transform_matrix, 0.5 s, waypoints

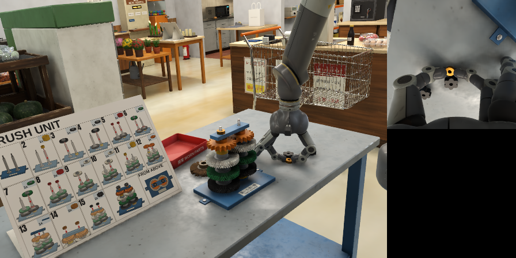R 499 70 806, 1 1 -100, 75 66 2, 14, tips 0 -22 157, 30 113 166, 0 14 160, -30 114 166. Base. Camera -225 771 1306, 83 -43 -35, -49 -87 -9
matrix: -0.662 0.749 0.013 0.499 0.749 0.662 0.012 0.070 0.000 0.017 -1.000 0.806; gripper: 0.014; thumb: 0.000 -0.022 0.157; index: 0.030 0.113 0.166; middle: 0.000 0.014 0.160; ring: -0.030 0.114 0.166
base: 0.000 0.000 0.000

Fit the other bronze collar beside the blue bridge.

matrix: -0.662 0.749 0.000 0.495 0.749 0.662 0.002 0.072 0.002 0.002 -1.000 0.820; gripper: 0.000; thumb: 0.000 -0.020 0.156; index: 0.030 0.101 0.173; middle: 0.000 0.010 0.158; ring: -0.030 0.109 0.169
